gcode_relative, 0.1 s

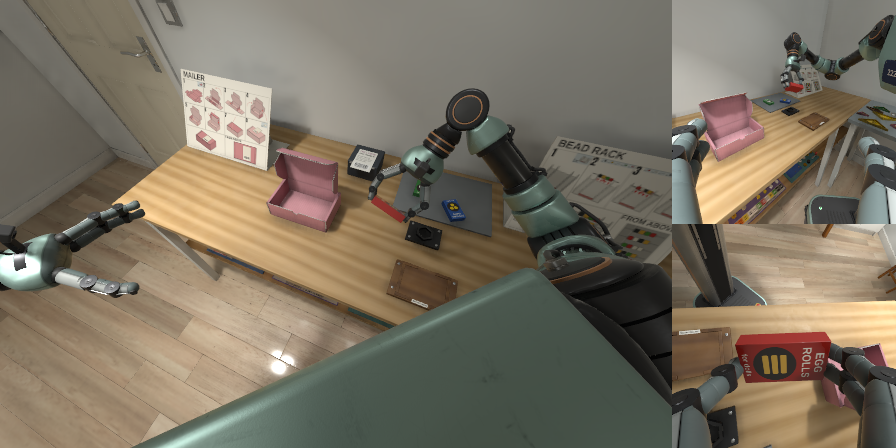R 403 -282 239, -9 56 -82, 76 57 31, 78, tips 0 -48 145, 12 48 147, -12 47 147. L 433 218 325, 3 -98 -21, -100 -3 1, 126, tips 0 84 140, 12 -83 141, -12 -83 141. Base. Head -22 55. Camera 120 -27 671, 53 -21 -82, -37 -93 0

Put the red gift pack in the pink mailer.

T1 G91 G1 X-0.6 Y-1.8 Z-0.3 A0.1 B-0.1 C0.0 S62.6
T2 G91 G1 X-0.6 Y-1.8 Z0.6
M100 (base) 3.3 8.1 0.0
